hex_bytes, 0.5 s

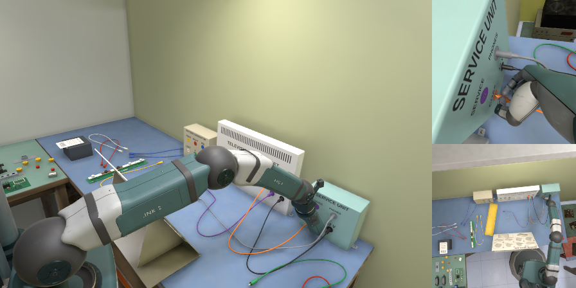R 377 674 787, 12 64 76, 50 62 -61, 0, tips 18 36 107, 18 56 109, 7 45 63. Base. Camera 720, 2 43 90, 100 -5 0

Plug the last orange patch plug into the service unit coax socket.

8267DF8348147EC7F6FF58057F28017FC81D80F800800800800800800
